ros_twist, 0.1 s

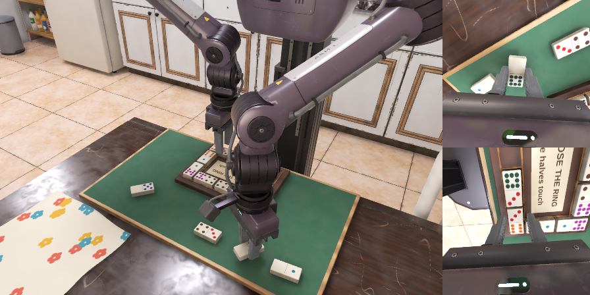R 299 -63 821, 0 0 -100, 100 1 0, 37. L 553 147 808, 0 0 -100, -55 -83 0, 27. Base. Camera 947 323 1354, -69 -42 -58, -52 85 0

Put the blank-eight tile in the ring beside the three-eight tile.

right_twist: {linear: {x: 0.099, y: -0.041, z: 0.022}, angular: {x: 0.00, y: 0.00, z: 0.47}}
right_gripper: {position: 0.037}
left_twist: {linear: {x: -0.100, y: -0.042, z: 0.061}, angular: {x: 0.00, y: 0.00, z: 1.14}}
left_gripper: {position: 0.000}
cmd_vel: {linear: {x: 0.000, y: 0.000}, angular: {z: 0.00}}
